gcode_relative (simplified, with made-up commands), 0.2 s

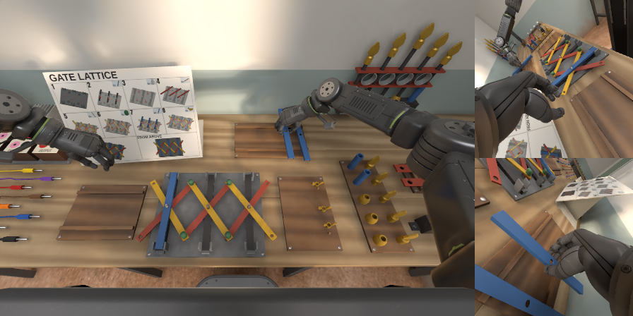R 615 -172 64, 18 0 -98, 0 100 0, 15, tips 12 25 104, 20 52 106, 5 53 105, -8 33 52, -17 33 47. L 414 362 150, 0 0 -100, 0 100 0, 20, tips 13 -23 104, 20 -56 105, 6 -56 105, -8 -34 56, -18 -33 50. Base. Head 0 55. Camera 127 1 597, 57 0 -82, 0 -100 0

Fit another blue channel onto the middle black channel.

T1 G91 G1 X-33.2 Y31.6 Z1.4 A0.1 B0.3 C0.0 S0.3
T1 M100 (little) -0.3 0.0 -1.0
T2 G91 G1 X-0.2 Y-0.3 Z0.2
